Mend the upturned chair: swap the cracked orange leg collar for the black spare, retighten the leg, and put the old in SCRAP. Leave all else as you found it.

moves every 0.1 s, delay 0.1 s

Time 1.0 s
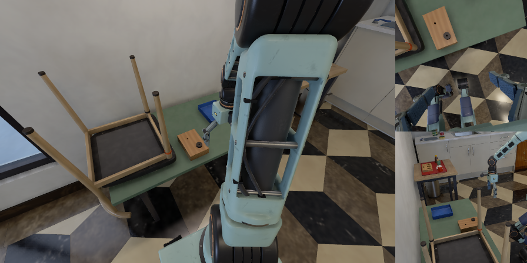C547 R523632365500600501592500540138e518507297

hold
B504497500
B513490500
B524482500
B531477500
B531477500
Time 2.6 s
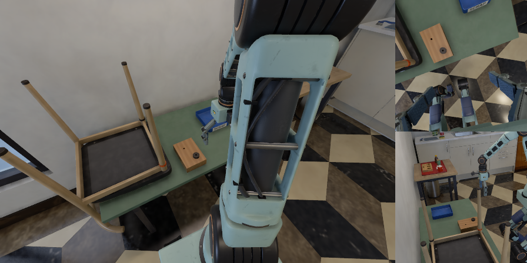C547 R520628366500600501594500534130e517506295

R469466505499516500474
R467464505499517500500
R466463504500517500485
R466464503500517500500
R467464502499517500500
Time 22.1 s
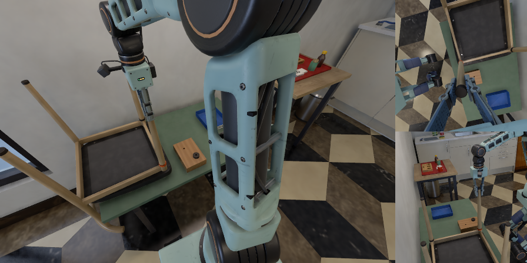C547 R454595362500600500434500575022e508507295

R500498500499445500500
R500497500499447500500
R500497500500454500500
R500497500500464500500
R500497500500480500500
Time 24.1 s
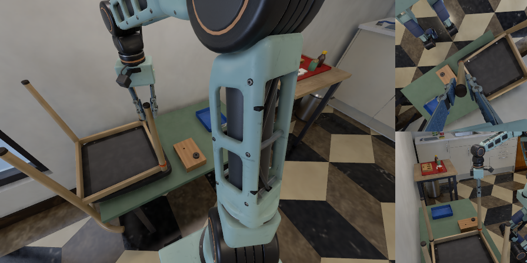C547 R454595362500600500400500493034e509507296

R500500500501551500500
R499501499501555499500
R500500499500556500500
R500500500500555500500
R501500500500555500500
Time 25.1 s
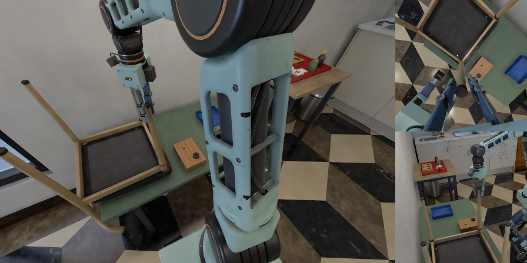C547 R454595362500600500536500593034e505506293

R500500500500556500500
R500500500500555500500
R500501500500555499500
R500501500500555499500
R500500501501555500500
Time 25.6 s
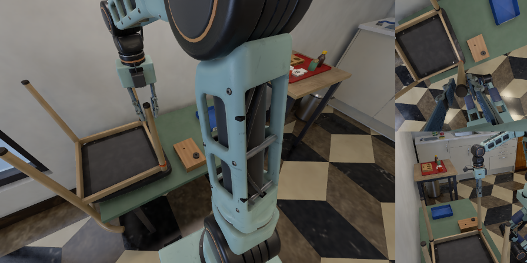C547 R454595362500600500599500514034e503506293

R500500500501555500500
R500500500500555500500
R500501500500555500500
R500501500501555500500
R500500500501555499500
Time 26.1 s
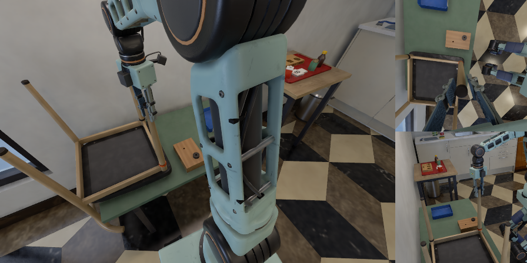C547 R454595362500600500562500422034e502506292

R500500500500555499500
R500501500500555500500
R500501500501554500500
R500500500501546500500
R500500500500533500480
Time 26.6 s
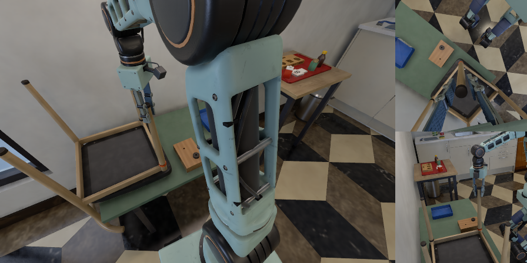C547 R454595362500600500466500406034e501506291

R500500500500506500500
R500500500500478500500
R500500500500459500500
R500500500500449500500
R500500500499445500500
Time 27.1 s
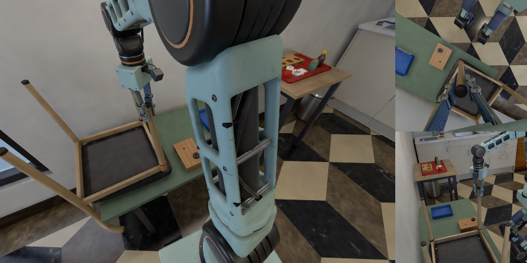C547 R454595362500600500490500401023e501506291

R500500500499445500500
R500500500499445500500
R500500500499445500500
R500499500499444500500
R500499500499445500500
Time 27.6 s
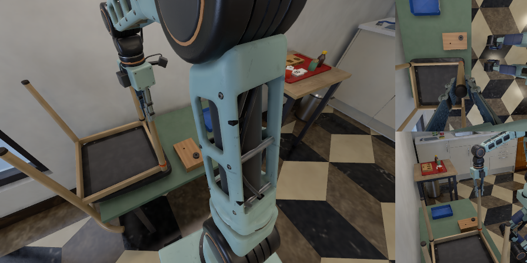C547 R454595362500600501581500441023e503506292

R500499500499445500500
R500499501499445500500
R500499501499444500500
R500499501499444500500
R499499500500445500500
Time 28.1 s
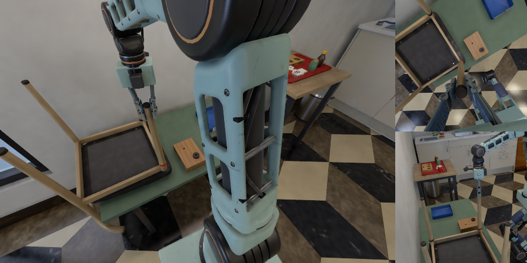C547 R454595362500600500592500540023e504506293

R499499500500445500500
R499499500500444501500
R499499500500445501500
R499499500499445501500
R499499500499445500500e506501505
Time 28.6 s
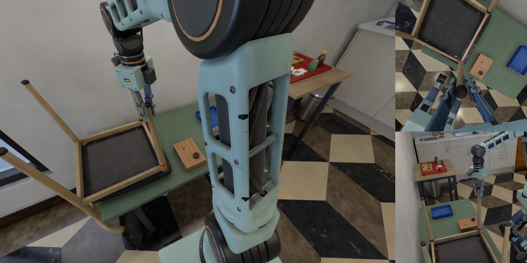C547 R454595362500600500511500599023e505506294

R499499500499445500500
R499498500499445501500
R499498500499444501500
R499497500499445500500
R499497500499445500500
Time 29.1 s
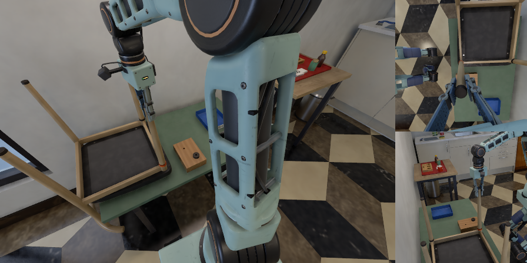C547 R454595362500600501420500560023e508507295

R499496499499446500500
R499496499499454500500
R500496499500464500500
R500496500500480500500
hold
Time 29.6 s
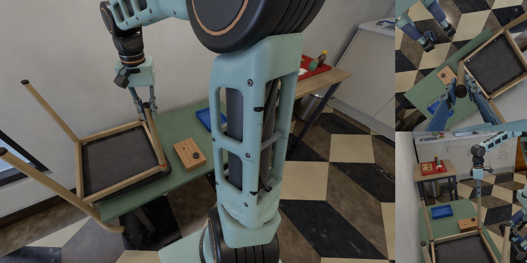C547 R454595362500600500402500481023e509507296

hold
R500500499
hold
hold
hold
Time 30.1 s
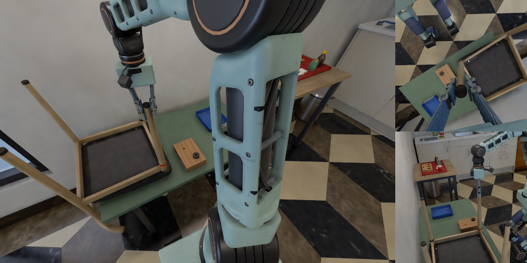C547 R454595362500600500402500479023e509507296

R500498500500514500511
R500497500500529500500
R500497499500542500500
R501500500500550500500
R500500500500554499500
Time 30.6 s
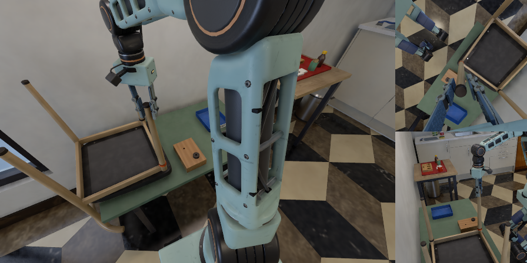C547 R454594362500600500407500537034e508507295

R500500500500556499500
R500500500500556500500
R501500500501555500500
R500500499501555500500
R500501499500556500500
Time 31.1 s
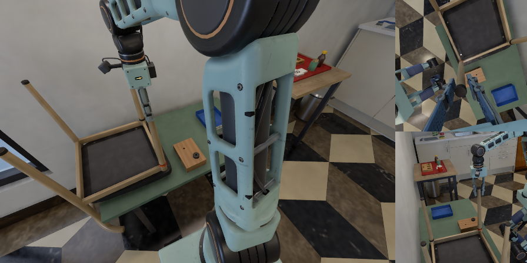C547 R454594362500600500486500599034e506506294

R501500500500555500500
R500500501500555499500
R500500500500555500500
R500501500500555500500
R500500500500556500500
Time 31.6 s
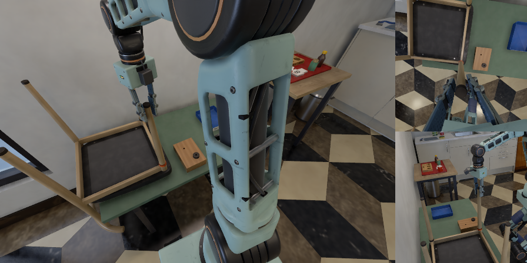C547 R454594362500600500578500562034e505506293

R500500500500555499500
R500500500501555499500
R500500500501555500500
R501500500501555500500
R501500500500556500500
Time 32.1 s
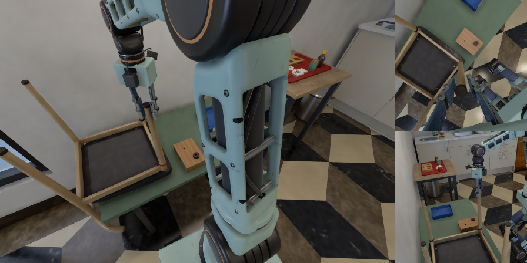C547 R454594362500600500593500464034e503506292

R499500499500556500500
R500500500500555500500
R500500500501555500500
R500500500501555499500
R500500500500555499500
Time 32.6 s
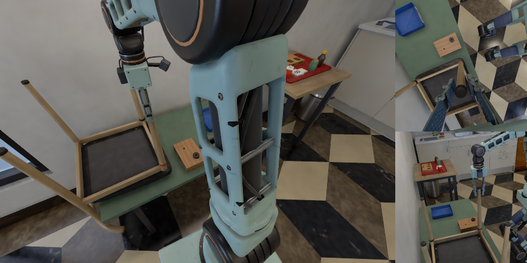C547 R454594362500600500515500401034e502506291

R500500500500554500500
R500500500501546500500
R500500500501533500480
R500500500500506500500
R500500500500478500500
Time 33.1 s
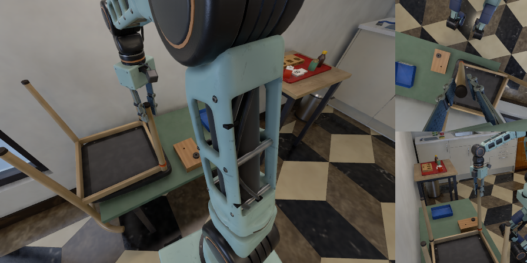C547 R454595362500600500452500412024e501506290

R500500500500459500500
R500500500499449500500
R500500500499446500500
R500500499499445500500
R500500499499445500500
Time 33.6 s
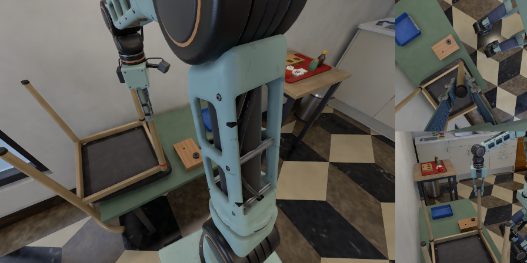C547 R454594362500600501540501408023e502506291

R500500499499445500500
R500500499499445500500
R500500499498445500500
R500500499498444500500
R501500499499445500500
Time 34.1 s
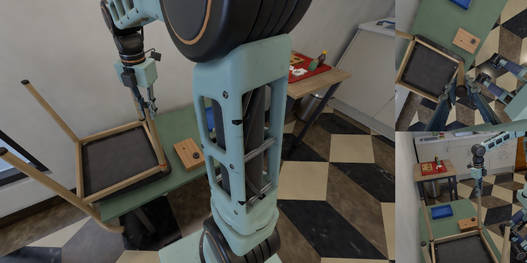C547 R454594362499600501599501489023e504506292

R501500498499445500500
R501500498499445499500
R501500498499445499500
R502500499499445499500
R502500499499445499500
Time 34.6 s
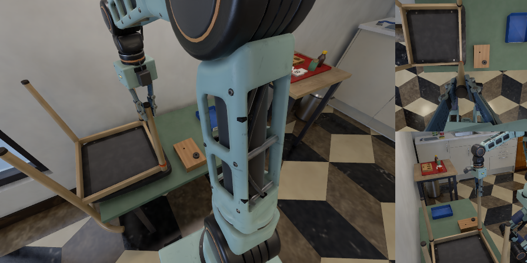C547 R454594362499600501560500580023e505506292

R502500499499444499500
R502500499499444499500
R502500499499444500500
R502499500499445500500e506501505
R502499500499445499500
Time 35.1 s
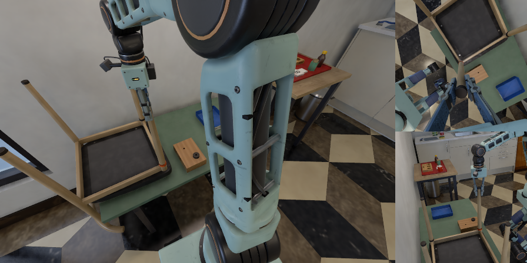C547 R454594362499600501460499592023e507506294

R502498500499445499500
R502498500499445499500
R502497500499445499500
R502497501499447499500
R501498500499454499500
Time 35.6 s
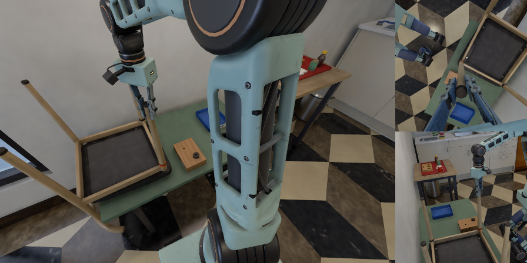C547 R454594362499600500401499513023e509506295

R500499500500464499500
R500499499500480499500
hold
R500499500
R500499500500500501500
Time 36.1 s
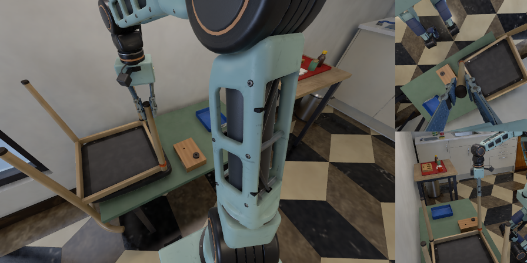C547 R454594362501600500402501479023e509507296

hold
hold
R500493500
R500488500
R500484500
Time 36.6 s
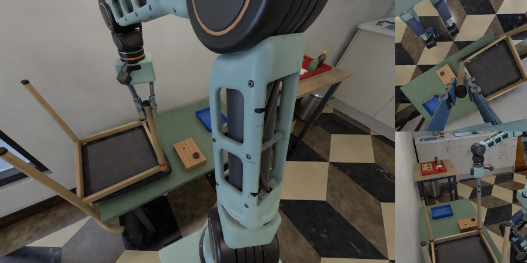C547 R454591362500600500402500479023e509506295

R500482501
R504481507500503500500
R511484516500507500500
R519493529500512500500
R525503539501516500500
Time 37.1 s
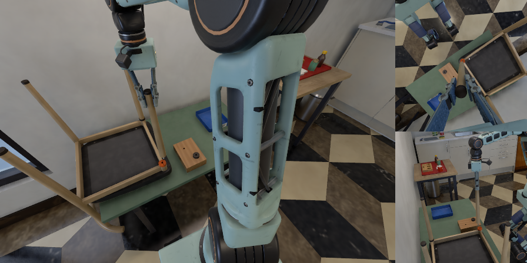C547 R459584369500600500401500489023e510507298

R527512543501518500500
R528517543500518500500
R526519539500518500500
R523519535501518499500
R517519527501513499500
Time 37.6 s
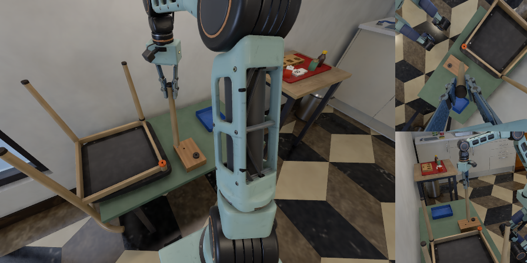C547 R473593391500600500403500524023e511514313

R513520520501507500500
R507518510
R502513502500500500500
R499506499
hold
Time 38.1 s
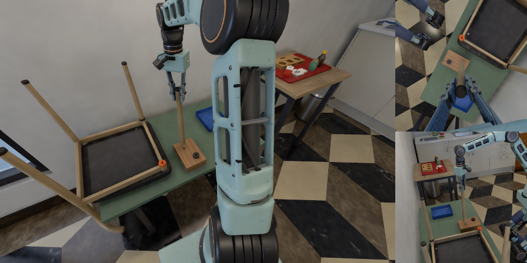C547 R477602397500600500404500529023e512517317

hold
hold
R500499500
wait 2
R500500499
R501501499
R502502499
R502502499
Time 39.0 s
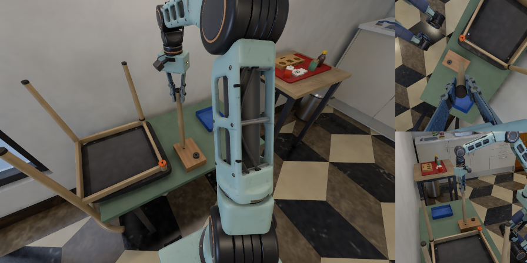C547 R477602396500600500404500529023e512516317

R502502498
R502502498
R501502499
R501503500
R500504500
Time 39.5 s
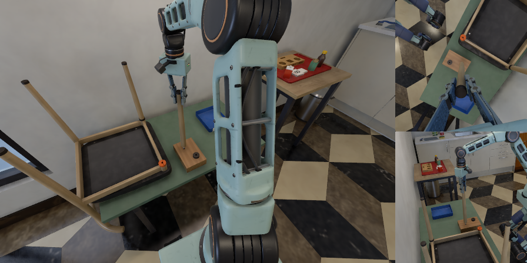C547 R478604396500600500404500529023e512516317

R500505500
R500505500
R500505499
R500504499
R500504500
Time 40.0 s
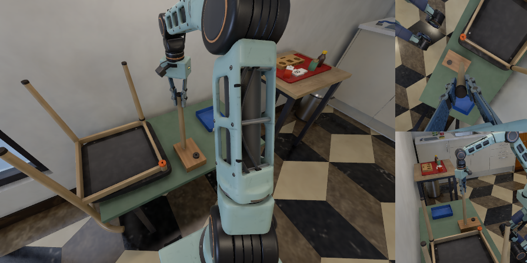C547 R478607396500600500404500529023e512517318

R500504500
R500505500
R500504500
R500504500
R500504499
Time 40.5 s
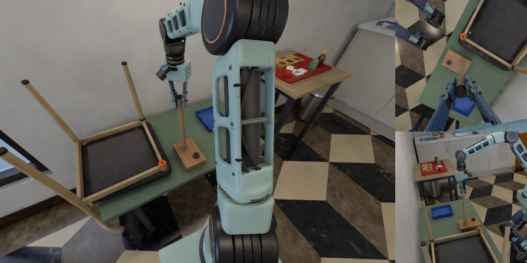C547 R478610396500600500404500529023e512517319

R500505499
R500503500
R500499500
hold
hold
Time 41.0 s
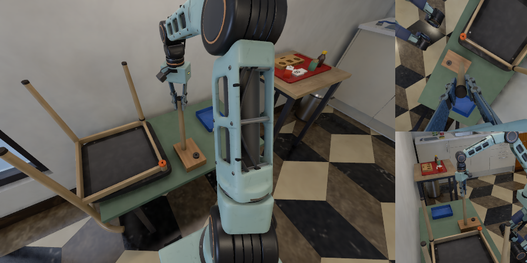C547 R478611396500600500404500529023e512517318

hold
hold
hold
R500500500500500500533
hold
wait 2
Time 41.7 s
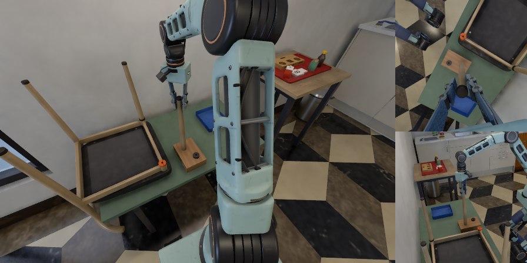C547 R477611396500600500404500529039e512517319

hold
hold
R500493500
R500480500
R499466499
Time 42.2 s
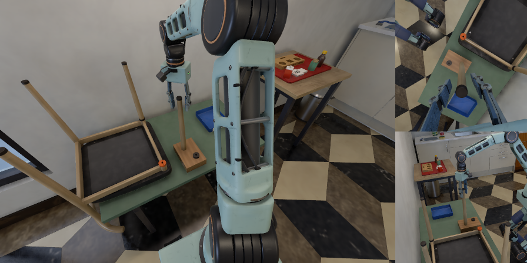C547 R477609396500600500404500529056e512517318

R497456496500501500500
R491463487500505500500
R482485474500511500500
R477509468500516500500
R480527472500519500500
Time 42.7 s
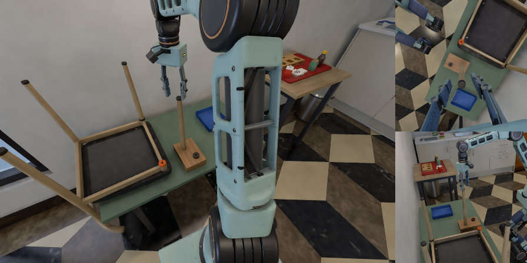C547 R472594388500600501408499540056e510512309

R484539477499519500500
R486546480499519500500
R487548481500518500500
R486549480500518500500
R486549480500518500500
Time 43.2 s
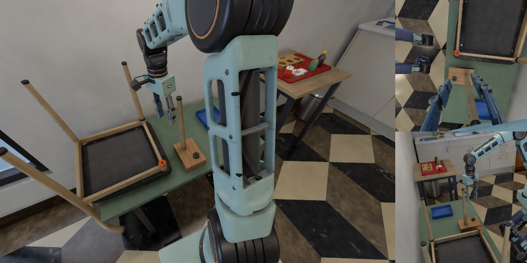C547 R463617376500600500428500570056e506512308

R486549480500519500500
R486548481500519500500
R486549481500519500500
R489547484501516500500
R492544487501512500500
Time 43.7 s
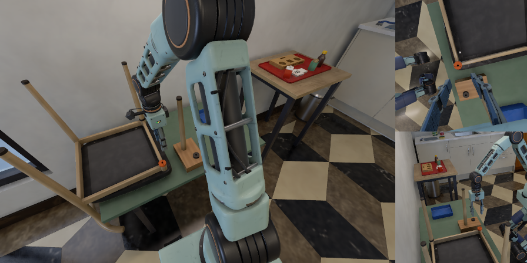C547 R456644365500600500457501590056e497518315

R494537492500507501500
R497527496
R499517498
R500506500
hold
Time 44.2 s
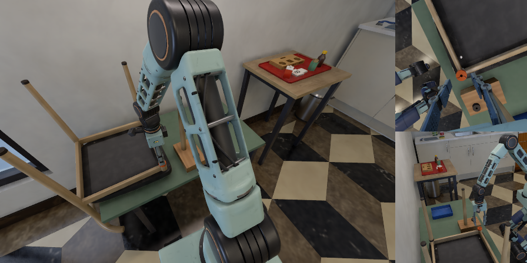C547 R454660362500600500465500594056e492523321

hold
hold
hold
R500512500500500500497
R499523500500500500492
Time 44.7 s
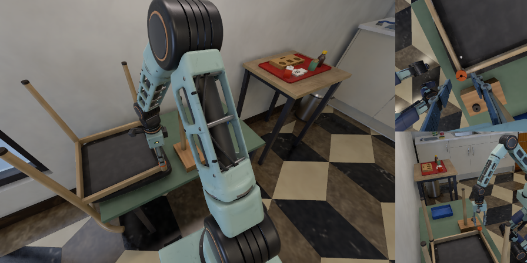C547 R454662362500600500465500594053e491524322

R499525500
R500519501
R500511500
R500503500
hold
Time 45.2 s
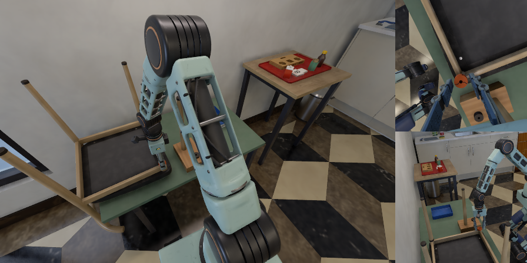C547 R453670362500600500465500594048e488528326

R501500500500500500482
R500500500
hold
hold
hold
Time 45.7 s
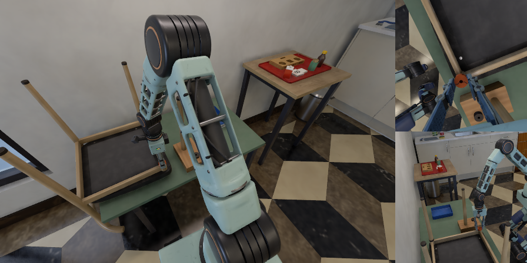C547 R453670362500600500465500594034e488528326

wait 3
R500492500
R500484500
R503481500500503500500
R505483501500506500500
R506488502500512500500
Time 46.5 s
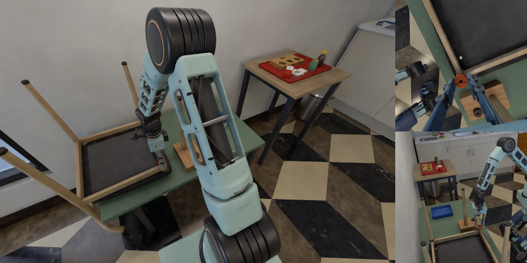C547 R454664363500600500468500595034e491524322

R506494502500517499500
R506499502500518499500
R507499502500519500500
R508500502500518500500
R509501502500518500500
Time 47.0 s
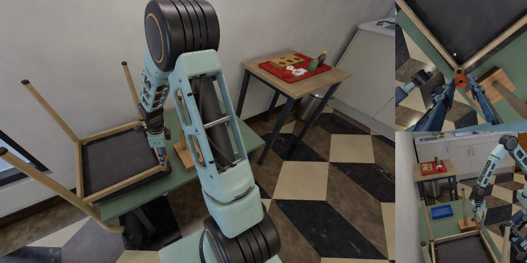C547 R458661364500600500500500600034e491523320

R510501503500519500500
R510501503500519500500
R511501504500519500500
R512501504500519499500
R510501503500519499500
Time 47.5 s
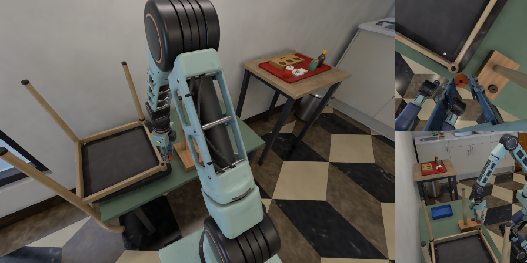C547 R464662365500600500535500594034e491522319

R507501501500518500500
R506501501500518500500
R506501502500518500500
R507502502500519500500
R507502502500519500500
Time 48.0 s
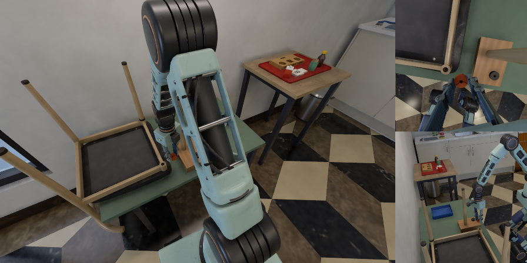C547 R467662367500600500565500576034e490522319

R507501502500519499500
R507501502500519499500
R507501502501518500500
R507501502501518500500
R507501502500519500500
